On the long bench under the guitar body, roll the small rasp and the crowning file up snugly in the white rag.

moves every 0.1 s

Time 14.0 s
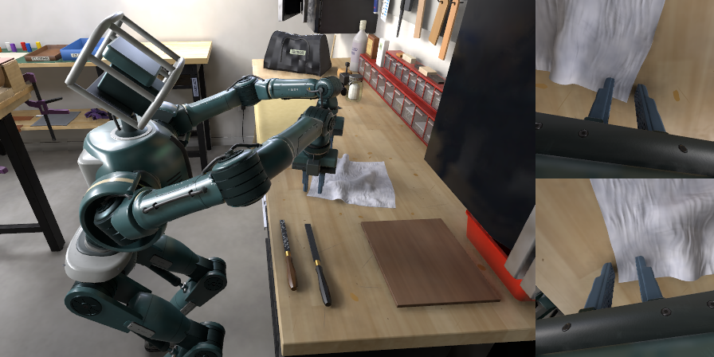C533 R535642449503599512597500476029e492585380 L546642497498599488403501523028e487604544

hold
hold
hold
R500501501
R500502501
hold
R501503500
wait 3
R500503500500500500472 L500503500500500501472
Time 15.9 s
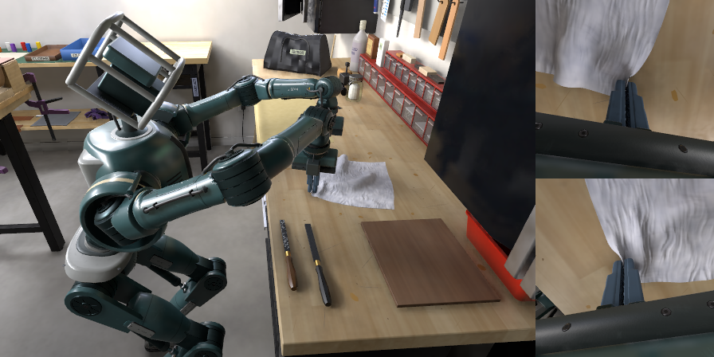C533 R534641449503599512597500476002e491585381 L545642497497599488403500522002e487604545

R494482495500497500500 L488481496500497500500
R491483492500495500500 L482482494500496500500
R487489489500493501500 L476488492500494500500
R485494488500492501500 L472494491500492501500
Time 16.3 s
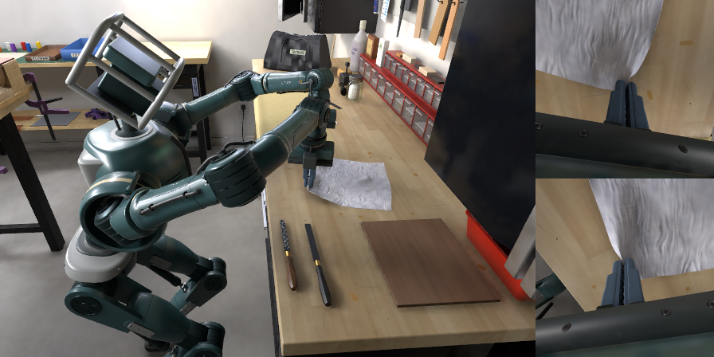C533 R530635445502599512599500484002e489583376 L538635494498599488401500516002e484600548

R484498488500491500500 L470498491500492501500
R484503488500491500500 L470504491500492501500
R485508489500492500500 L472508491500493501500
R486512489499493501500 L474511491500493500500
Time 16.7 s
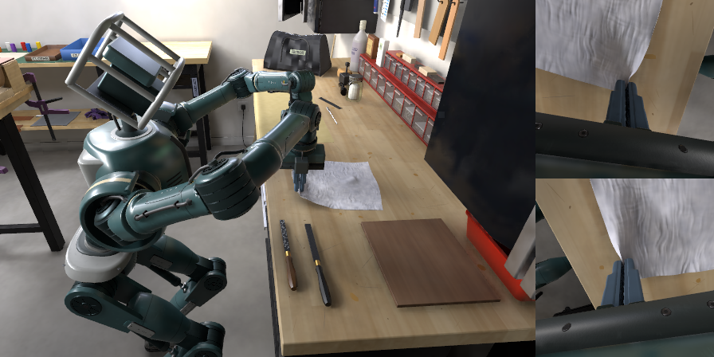C533 R523636440501599513600500497002e486584369 L525636490499599488400499504002e481600553

R486513489499493501500 L474513492500493500500
R488511490500494500500 L477512493499494501500
R491509493500495500500 L482509494499495501500
R494506496 L489505496
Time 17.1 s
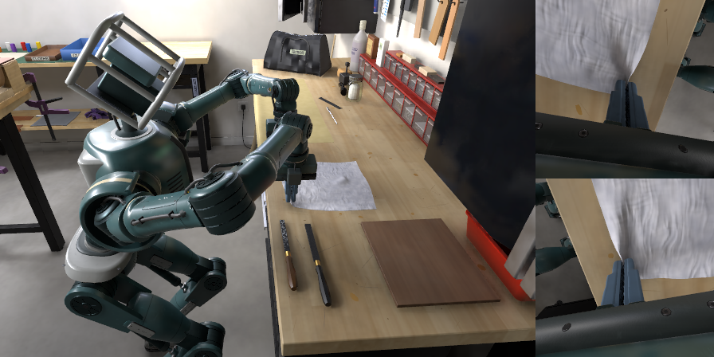C533 R518641436499599512600500506002e485586364 L515641487500599488400499495002e479602557

Re498498498 L496502499500499500500
R500500499500499500500
hold
R500500500
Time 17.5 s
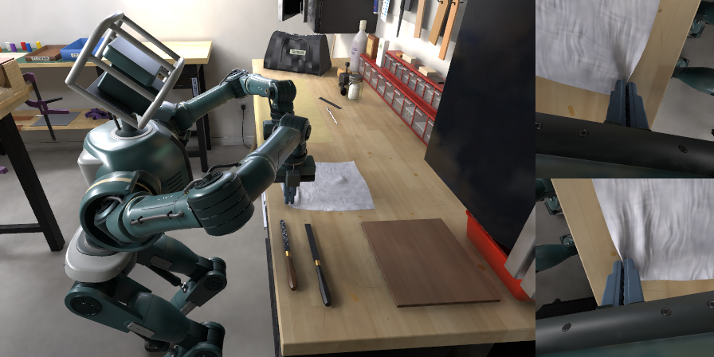C533 R517641436499599512600501507002e485586363 L514641486500599488400499494002e478602558

hold
hold
R498500500500500500526 L498499500500500500526
R495500499 L495499499
R492499499 L491498499501500499500
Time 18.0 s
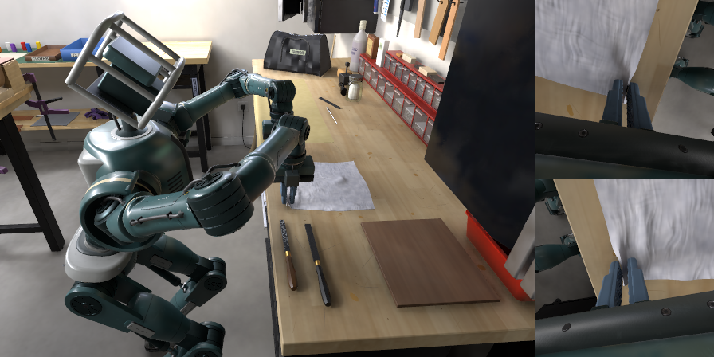C533 R516641436499599512600501507014e484586363 L513641486500599488400499494012e478602558

R489497498 L488497500e495494503
R485493496500501500500 L485492500e494493504
R484489493 L484487501e493493505
R490480486499500500500 L491479506497500500500e491493507
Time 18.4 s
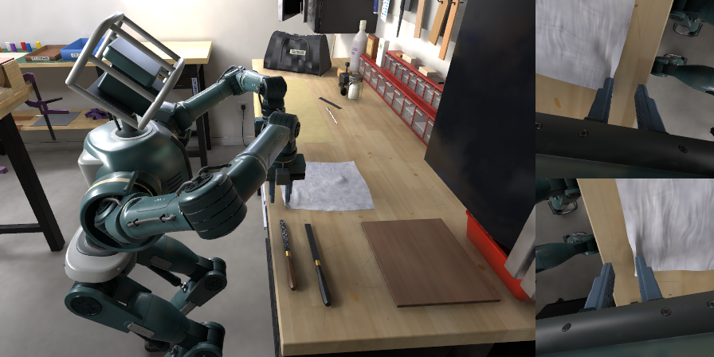C533 R510638434499599512600500506028e481585359 L507638486501599488400500494028e476599559

R498475477 L499472513494500500500
R504481465498499500500 L506474523490500500500
R507491455496499500500e482504476 L510481530487500500500
R508498449495500500500 L510487528488500500500
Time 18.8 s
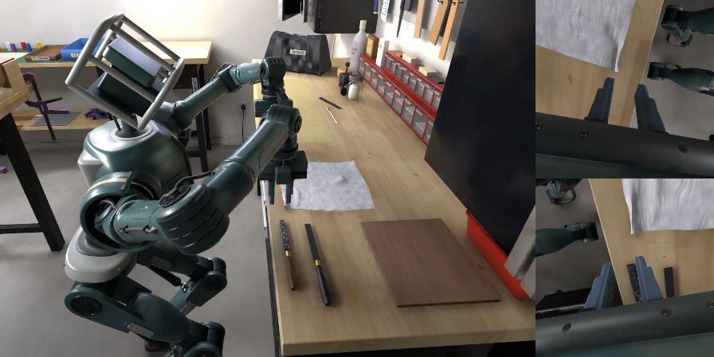C533 R511631419499600509600500507028e474585351 L508627495501597474400500494028e468600568

R508501446495499499500 L507491521491500499500
R508503444496499499500 L504495510
R508502447496500500500 L502499503499500500500
R507502457496500500500e486509485 L500500500
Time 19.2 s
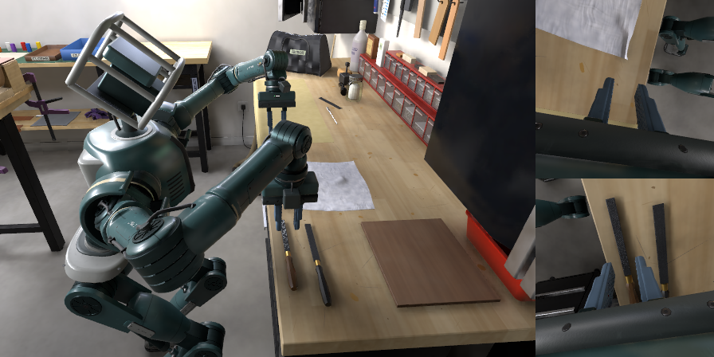C533 R514631396500600503600500508028e466592340 L510624501502594466400500494028e465603572

R505502469
R502501484498500500500
hold
hold
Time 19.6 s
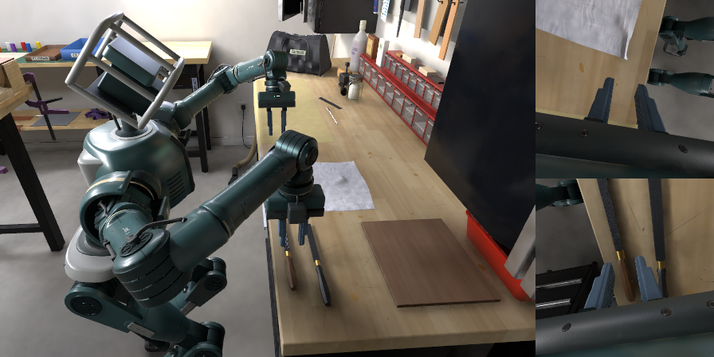C533 R515632387500600500600500508028e464594337 L510624501502594466400500494028e465603572

hold
R499507499
R498514498500501499500
R497519498
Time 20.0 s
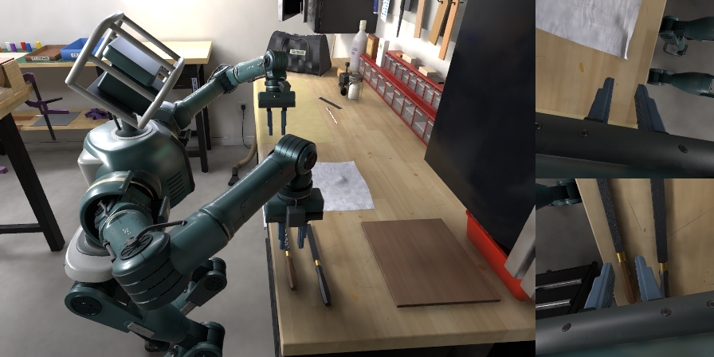C533 R515635387500600500600500508028e463595336 L510624501502594466400500494028e465603572

R497521498500501500500
R499517499
R500510500
R500505500
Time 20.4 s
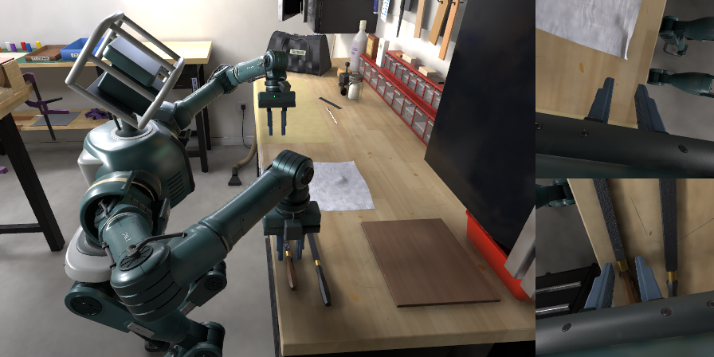C533 R514642386500600500600500507028e463598334 L510624501502594466400500494028e465603572

hold
hold
hold
R500499500500500500472
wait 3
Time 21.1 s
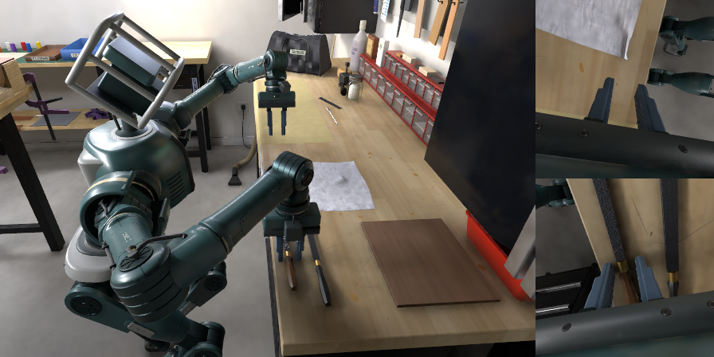C533 R514642386500600500600500507028e462598334 L510624501502594466400500494028e465603572

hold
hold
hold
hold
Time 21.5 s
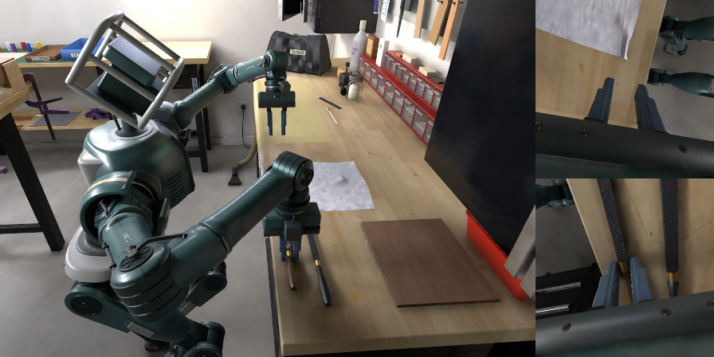C533 R514642386500600500600500507016e462598334 L510624501502594466400500494028e465603572

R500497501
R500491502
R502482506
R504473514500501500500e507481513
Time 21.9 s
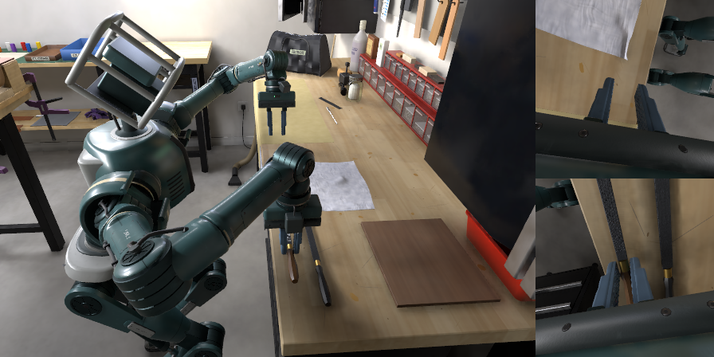C533 R515637388500600500600500507016e463597335 L510624501502594466400500494028e465603572

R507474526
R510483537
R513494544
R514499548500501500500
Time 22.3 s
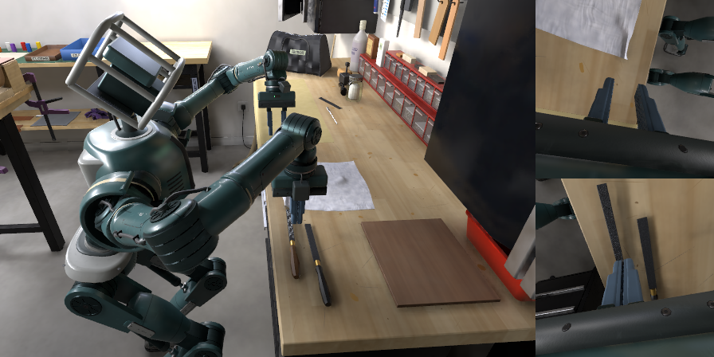C533 R520630405500600500600500506000e472588347 L510624501502594466400500494028e465603572

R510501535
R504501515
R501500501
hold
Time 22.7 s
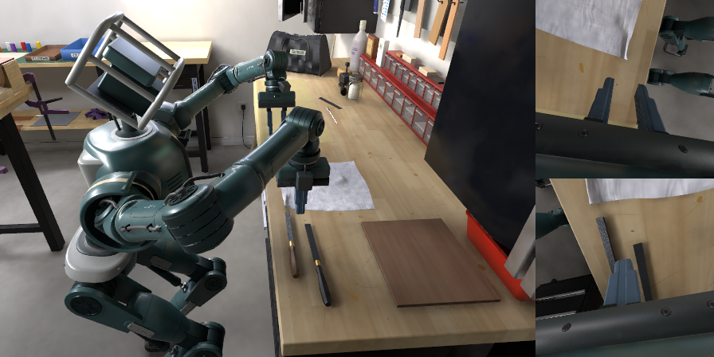C533 R522630411500600500600500505000e477586353 L510624501502594466400500494028e465603572

hold
R498499493500500500528
R496499483
R494501472
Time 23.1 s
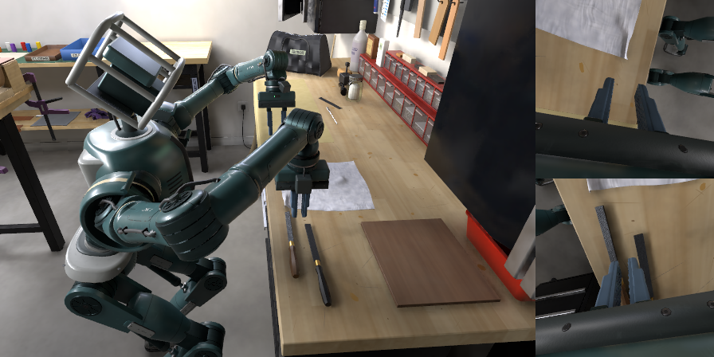C533 R521630406500600500600500505016e475587351 L510624501502594466400500494028e465603572

R493503465
R493503468
R495503477
R498502489
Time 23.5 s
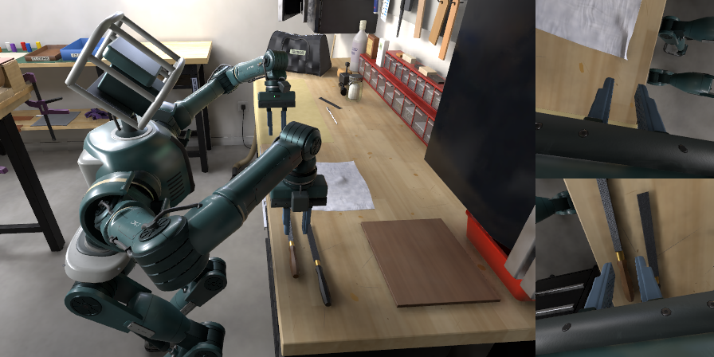C533 R518631394500600500600500505028e469591342 L510624501502594466400500494028e465603572

R499501496
hold
hold
R499507500500501500500
R498515499500502500500
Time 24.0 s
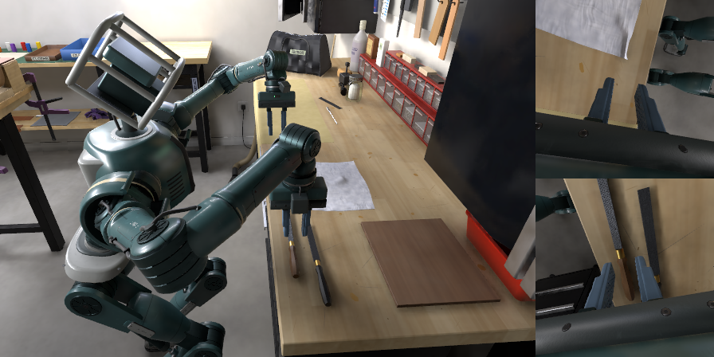C533 R517633394500600500600500504028e468592341 L510624501502594466400500494028e465603572

R498520498500502500500e497505495
R498521499
R498516499
R499511500
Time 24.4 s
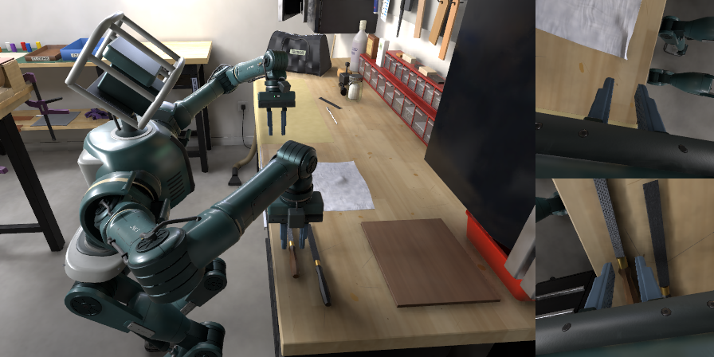C533 R516641394500600500600500503028e467595339 L510624501502594466400500494028e465603572

R500505500
hold
hold
R500500500500500500472
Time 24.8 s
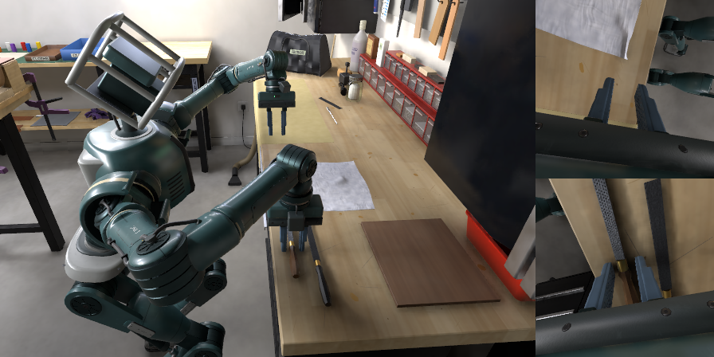C533 R516642394500600500600500503028e467596339 L510624501502594466400500494028e465603572

hold
hold
hold
R500499500
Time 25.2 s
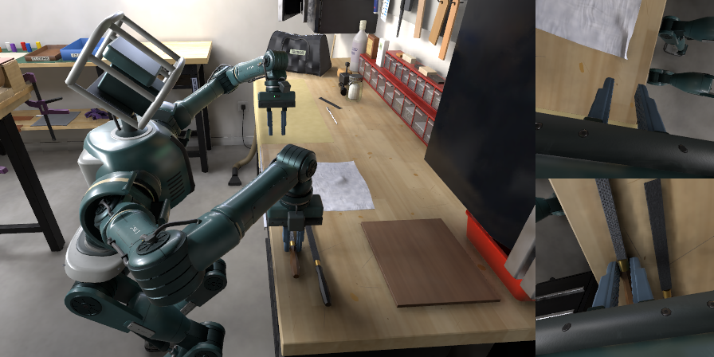C533 R516642394500600500600500503016e467596339 L510624501502594466400500494028e465603572

R501493501
R501485504
R503476512
R506472521
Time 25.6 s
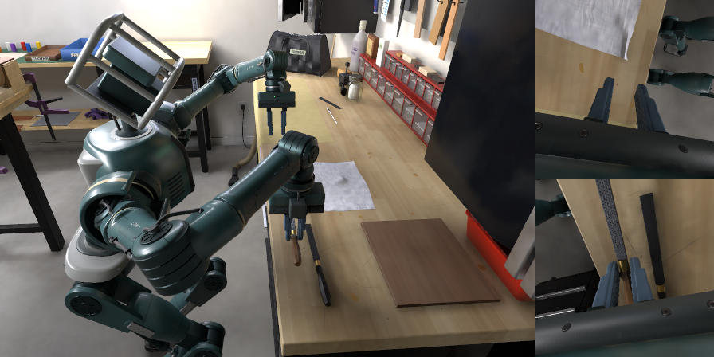C533 R518635397500600500600500502016e469593341 L510624501502594466400500494028e465603572

R510479533e517480526
R512489544e522481533
R514497549e524486537
R515500551e524490539
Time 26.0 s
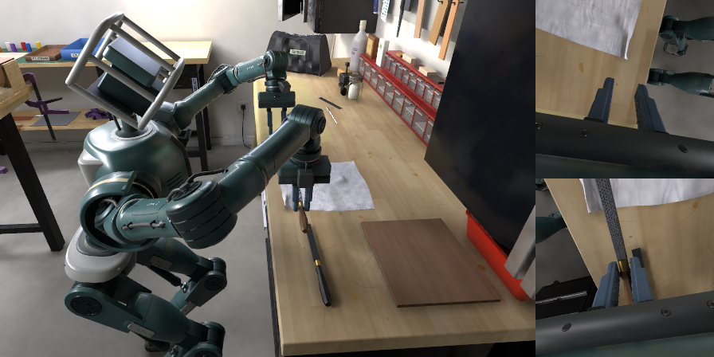C533 R523630416500600499600500502016e478585355 L510625501502594466400500494028e465603572

R515501550e523492541
R514501550e521494542
R514501551501500500500e519497545
R514502550e516499546
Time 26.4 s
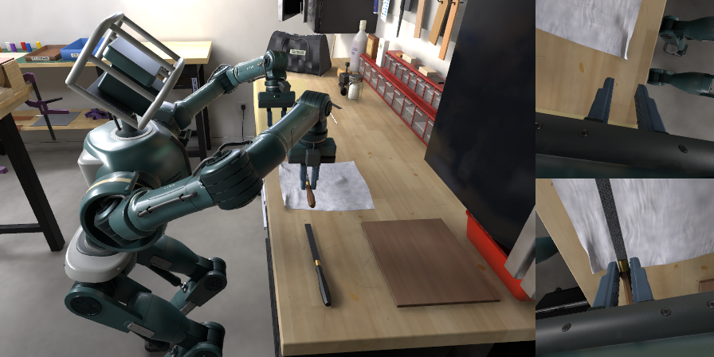C533 R530630438500600500600500502016e488582375 L510625501502594466400500494028e465603572

R513506545
R511512538
R508519526
R506523516
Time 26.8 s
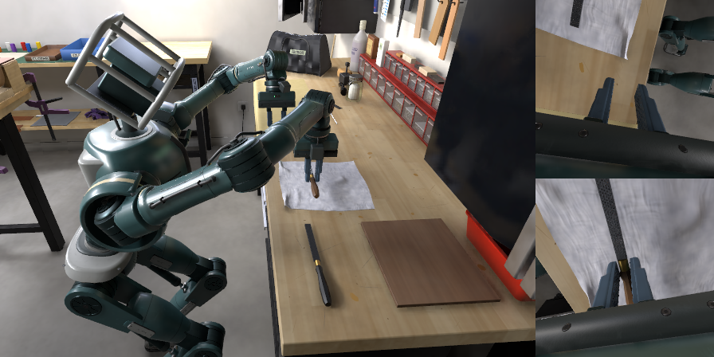C533 R535637453500600500600500502016e493585391 L510624501502594466400500494028e465603572

R503519507
R501511501
R500505499
hold
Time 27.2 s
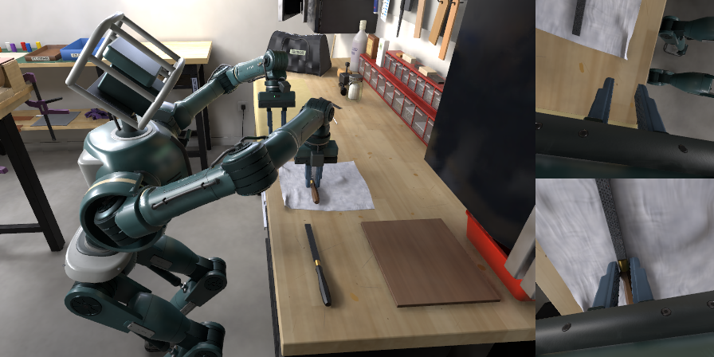C533 R535641454500600500600500502016e495587392 L510624501502594466400500494028e465603572

hold
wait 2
R499499500500499500513
R499498500
R499495500
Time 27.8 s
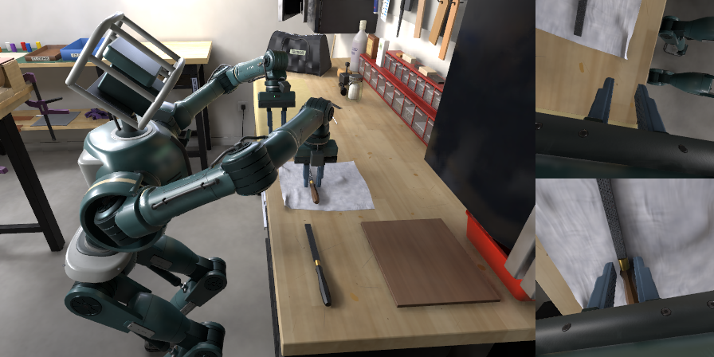C533 R535641454500600500600500503028e495587392 L510624501502594466400500494028e465603572

R499490500
R499481497
R499474491
R499477477500499500500
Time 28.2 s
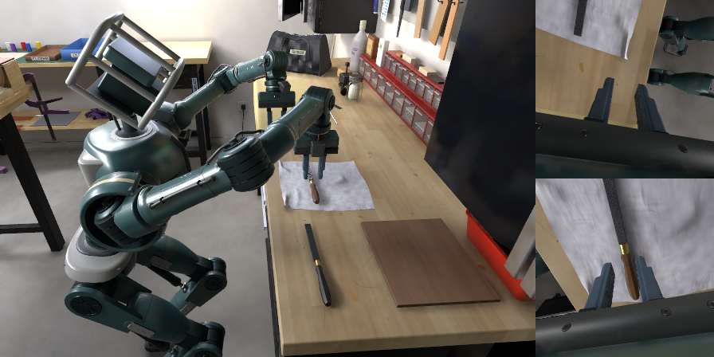C533 R534632451500600500600500503029e493585391 L510624501502594466400500494028e465603572

R499487464
R499495455e489497462
R498499451500499500500e487499459
R498501449e486503458
